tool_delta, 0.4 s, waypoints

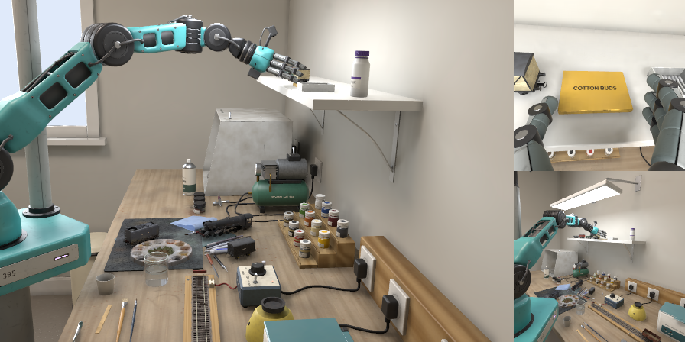R 103 65 1335, 91 41 1, 8 -16 -98, 88, tips 0 -50 123, 19 52 124, 0 52 124, -19 52 124. Camera 565, 1 24 97, 100 -3 0

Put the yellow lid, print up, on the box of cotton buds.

R497495523503502498507t500495499i500502499m500502499r500502499
